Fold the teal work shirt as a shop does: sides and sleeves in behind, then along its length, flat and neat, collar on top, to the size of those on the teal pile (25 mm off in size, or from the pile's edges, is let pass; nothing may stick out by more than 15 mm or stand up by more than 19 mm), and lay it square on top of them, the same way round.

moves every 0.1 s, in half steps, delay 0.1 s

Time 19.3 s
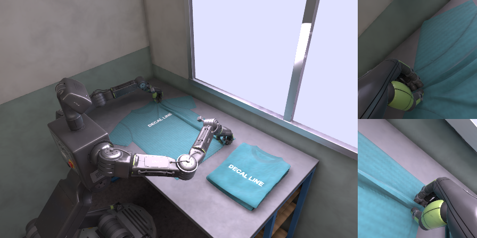C538 R544761532500600500576500565002t516543621i520560624m504559624r488558622l472560609e494715447 L446761647500600500424500435000t516457621i521443624m504441624r488442622l472440609e360716597

Rt502515494i500489497m501495499 Lt502481491i499511496r500502500l500502500
Rt503524487i500483494m500492497l500499500 Lt502480490i499513495m500506497
Rt503526486i499482493m500491497r500499500l500498500 Lt503480490m501506498r500502500
Rt503527484i499481492m500491496r500498500 Lt504476487i499517493m501508497r500502500l500502500
Rt503528484i499480492m501490496l501498500 Lt504475486m501508497
Rt504528484 Lt504473484i500519492m500509496
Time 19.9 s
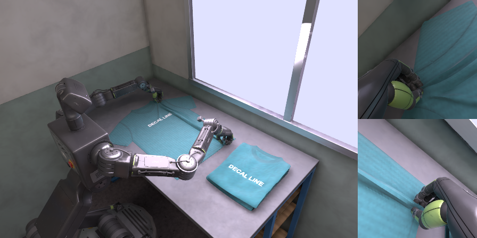C538 R544761532500600500576500565000t516544621i521560625m504558624r488556622l472558609e494715447 L446761647500600500424500435000t516455621i520442624m504443624r488445622l472443609e360716597

R498502498r500499500 Lr500501500
Rt503529484i499479492m500490496r500498500l500499500 Lt504473484i498520492m500509496r500501500l500501500
R498502500498500500500i499479491 Lt503476486r500502500
Rt503529483i498478491m500489495l500499500 Lm501508497l501502500
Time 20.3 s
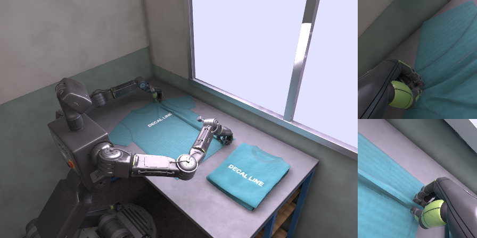C538 R544761532500600500576500565000t517544621i522560625m504558625r488554622l473556609e494715446 L446761647500600500424500435000t514451619i519443625m503445623r488446622l472444609e360716597

Rt503530483r500499500l500498500 Li502521491
Lt507476486
Lr500501500
Ri504477491m502489496r500499500 Lm501510496
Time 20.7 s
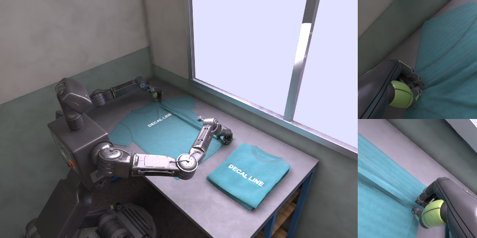C538 R544761532500600500576500565000t514545621i516560625m503557625r488553622l473555609e494715447 L446761648500600500424500435000t516450619i523443625m504445624r488448622l473446609e360716597

Ll500501500
Rm501489495 Lt504476485
Rt505530482i504477490 Li496520491r500501500
Rm501489495r500499500l500499500 Lt504475485
hold
Rm501489495 Lm500510495
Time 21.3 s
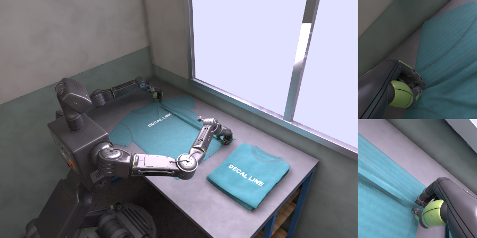C538 R544761532500600500576500565000t514545622i516560625m504557625r488552622l472554609e494715447 L446761648500600500424500435000t517450620i525444625m505445625r488449622l473447609e360716597

Ll500501500
Li494520491
hold
R500502496 Lt503475485m501510495r500501500
R500498496 L500496498
R500492498502500498500 L498490498
R500484498 L498482498502500498500t503474484m501511495
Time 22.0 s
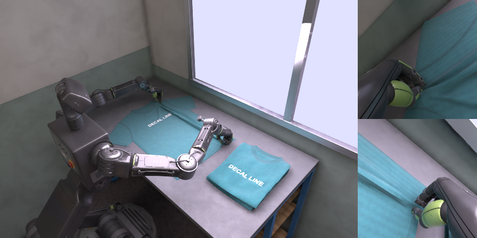C538 R544760532500600500576500565000t515545622i516560625m504557625r488552622l472553609e494715447 L446761648500600500424500435000t517450620i526445625m504445625r488450622l473448609e360716597

R500474498502500498500 L498472498
R498466498502500498500 L498466498502500496500e494486505
R498464498502500498500 L498464498502500496500e497482506
R500464498504502498500 L496464498502500498500l500501500
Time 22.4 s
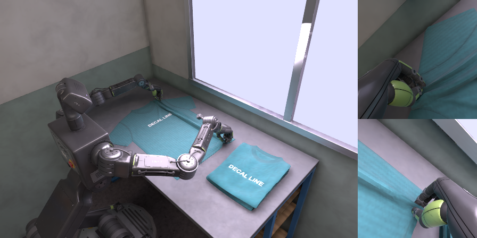C538 R544755532502600501576498565000t515545622i516560625m504557625r488552622l472553609e494714446 L446755648502600501424503435000t517450620i526445625m505445625r488450622l473448609e358714598

R502464498504502496500 L498462498504500498500
R500464498 L498464498504500498500
R498464498502500498500 L498464498502500498500
R498464498502500498500 L498464498502500496500
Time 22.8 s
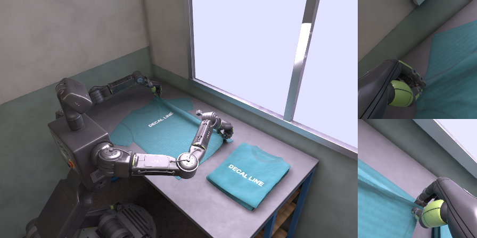C538 R545748532504600503576495565000t515545622i516560625m504557625r488552622l472553609e494712445 L446748648504600503424505435000t517450620i526445625m505446625r488450622l473449609e357711598

R500464498504500498500 L498464498
R500464498504500498500 L496464498504500498500
R500466498502500496500 L498464498
R500472498 L498470498502500498500
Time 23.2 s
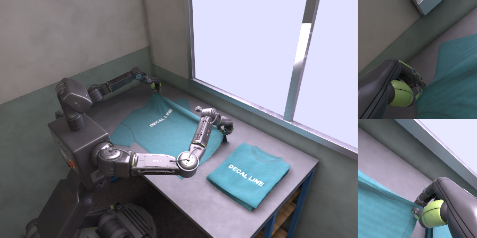C538 R545741532506600505576492564000t515545622i516560625m504557625r488552622l472553609e495709444 L446741648506600505424508435000t517450620i526445625m505446625r488450622l473449609e355709599

R500476498502500498500 L498476498
R498482500 L498482500502500498500
R498486498 L498484500
hold
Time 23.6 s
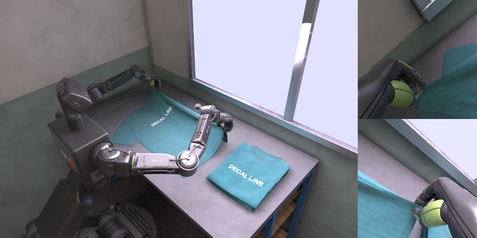C538 R545736532508600506576491565000t515545622i516560625m504557625r488552622l472553609e495708444 L446736648508600506425510435000t517450620i526445625m505446625r488450622l473449609e355707599

L498496498
hold
hold
hold
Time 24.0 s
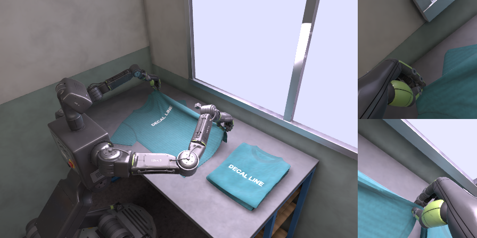C538 R545736532507600506576491565000t515545622i516560625m504557625r488552622l472553609e495707444 L446736648508600506425510435000t517450620i526445625m505446625r488450622l473449609e355707599

hold
R500498498
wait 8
R500492498502500498500 L498492498
R500488498 L498488498502500498500
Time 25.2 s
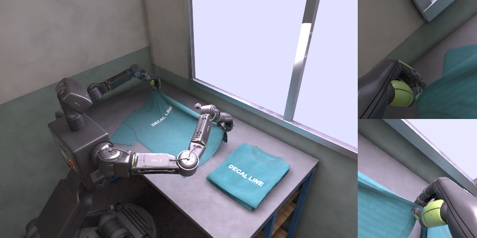C538 R545736532508600506576490565000t515545622i516560625m504557625r488552622l472553609e495707444 L445736648508600506425510435000t517450620i526445625m505446625r488450622l473449609e355707599

R500482498502500498500 L498482498
R500476498502500498500 L496478498502500498500
R500470498504500498500 L496470498504500496500
R500468498504500496500 L494468499504500496500
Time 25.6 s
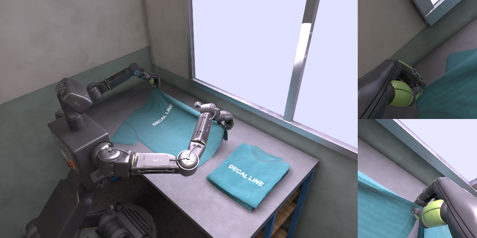C538 R545733532509599507576488564000t515545622i516560625m504557625r488552622l472553609e495706444 L445732648509599507425512435000t517450620i526445625m505446625r488450622l473449609e354706600

R500466498504500496500e502484498 L494466499504500496500
R500466498504500496500 L496466498504500496500
R502466496504500496500 L496466498504500496500
R502466498504500496500 L496466498504500496500
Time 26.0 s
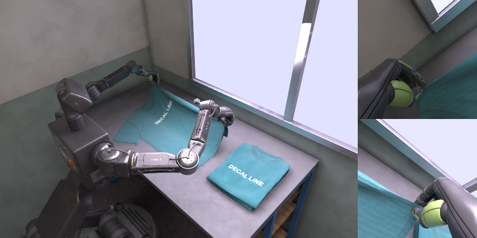C538 R546725532512599510575484564000t515545622i516560625m504557625r488552622l472553609e496704443 L445725648513599510425516436000t517450620i526445625m505446625r488450622l473449609e353705600

R500470498 L496470498e496486500
R500474498502500498500 L496476498502500498500e500486502
R500480498502500498500 L496482500502500498500
R500486498502500498500 L496486498502500498500
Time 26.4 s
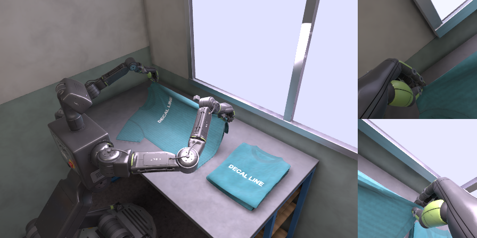C538 R546719532515598512575481564000t515545622i516560625m504557625r488552622l472553609e496702443 L444719648515598512426519436000t517450620i526445625m505446625r488450622l473449609e352702600

hold
hold
R498498498
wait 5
R500496498 L498494500
R500488498e500490500 L498488500e504488500
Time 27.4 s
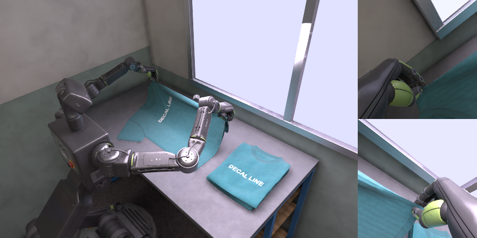C538 R546718532515598512574480564000t515545622i516560625m504557625r488552622l472553609e496701443 L444718648515598513426520436000t517450620i526445625m505446625r488450622l473449609e351702601

R498476498e500476500 L498476498e502478500
R498464498e500468502 L498464498e504468500
R498454498e500462504 L498456498e506460499
R498446498e500456504 L498446498e506454499
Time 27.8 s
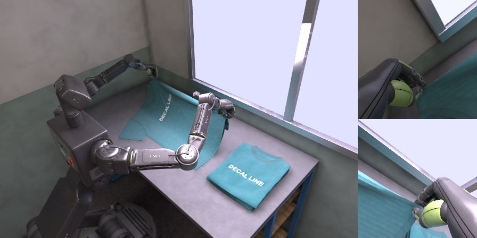C538 R546713532515598513574480564000t515545622i516560625m504557625r488552622l472553609e496697443 L444712648515598513426520436000t517450620i526445625m505446625r488450622l473449609e352697600

R500454498e500460504 L498452498e506460499
R500460498e500464504 L498460498e506462499
R498460498e500462502 L498460500e502460498
R498454498e500456502 L498454500e504456500
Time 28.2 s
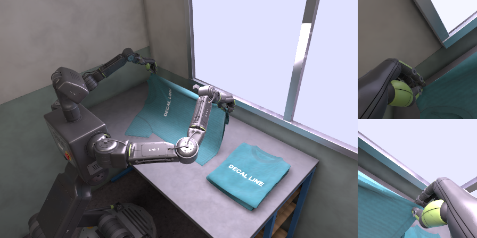C538 R547703532515598513575480564000t515545622i516560625m504557625r488552622l472553609e496688443 L444703648515598513426520436000t517450620i526445625m505446625r488450622l473449609e352688600

R498454498e500456502 L496454498e502458500
R498462498e500464502 L496462498e502464500
R498466496e500470502 L498466498e502466498
R500462498e500464502 L498462498e504462500
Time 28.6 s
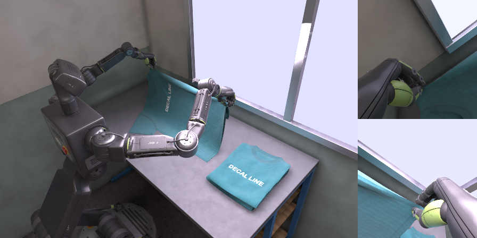C538 R546694532515598512574480564000t515545622i516560625m504557625r488552622l472553609e496679443 L444694648515598513426520436000t517450620i526445625m505446625r488450622l473449609e352679601

R500460498e500462504 L500460498e506464499
R498464496e500468504 L498464498e506466499
R498460498e500464504 L498460498e504462498
R498454498e500458504 L496454498e504458500
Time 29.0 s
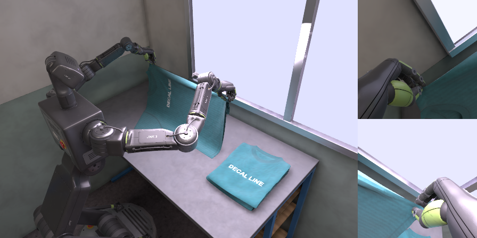C538 R546686532515598512575480564000t515545622i516560625m504557625r488552622l472553609e496671443 L444686648515598513426520436000t517450620i526445625m505446625r488450622l473449609e352671601

R498458498e500460504 L498458498e504460500
R498464498e500466504 L498462498e504464498
R500466498e500466502 L498466498e502466498
R498474498e500470500 L498476498e504470500
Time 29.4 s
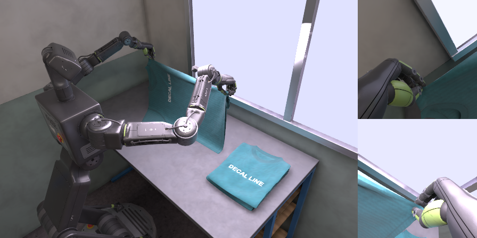C538 R547678532515598513575480564000t515545622i516560625m504557625r488552622l472553609e496663443 L444677648516598513426520436000t517450620i526445625m505446625r488450622l473449609e352662601

R498488496 L498488498
hold
hold
hold
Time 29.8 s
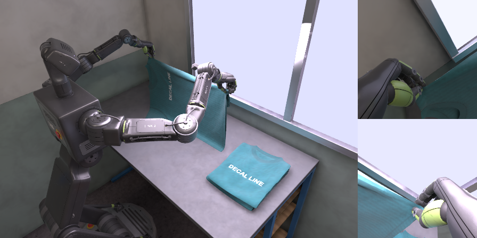C538 R546676532515598512574480564000t515545622i516560625m504557625r488552622l472553609e496659442 L444676648515598513426520436000t517450620i526445625m505446625r488450622l473449609e351659601

hold
hold
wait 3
R500490500502500498500 L498492498502500498500
R500484500504500496500 L498486500504500496500
